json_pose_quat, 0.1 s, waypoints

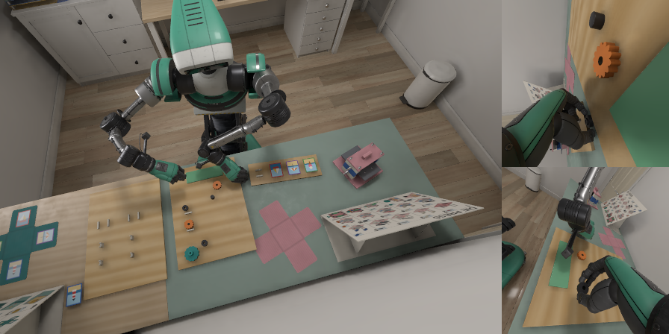R 495 -155 105, -1 1 -100, 16 99 1, 16, tips 14 32 124, 24 62 125, 6 64 125, -10 43 56, -22 42 51. L 461 125 12, -22 65 -73, -94 -33 0, 18, tips 14 -24 124, 14 -71 125, 6 -43 74, -10 -40 66, -21 -39 59. Base. Camera 909 179 1021, -43 -2 -90, 3 100 -4
{"right": {"position": [0.495, -0.155, 0.105], "rotation": [0.005, -0.078, -0.997, -0.004], "gripper": 0.016, "thumb": [0.014, 0.032, 0.124], "index": [0.024, 0.062, 0.125], "middle": [0.006, 0.064, 0.125], "ring": [-0.010, 0.043, 0.056], "little": [-0.022, 0.042, 0.051]}, "left": {"position": [0.461, 0.125, 0.012], "rotation": [0.214, -0.759, 0.537, 0.299], "gripper": 0.018, "thumb": [0.014, -0.024, 0.124], "index": [0.014, -0.071, 0.125], "middle": [0.006, -0.043, 0.074], "ring": [-0.010, -0.040, 0.066], "little": [-0.021, -0.039, 0.059]}, "base": [0.000, 0.000, 0.000]}

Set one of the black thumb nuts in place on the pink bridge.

{"right": {"gripper": 0.003, "thumb": [0.017, 0.051, 0.117], "index": [0.022, 0.054, 0.122], "middle": [0.006, 0.055, 0.121], "little": [-0.021, 0.042, 0.051]}, "left": {"position": [0.460, 0.126, 0.011], "rotation": [0.213, -0.759, 0.538, 0.299], "gripper": 0.011, "thumb": [0.015, -0.028, 0.124], "index": [0.014, -0.065, 0.125]}}
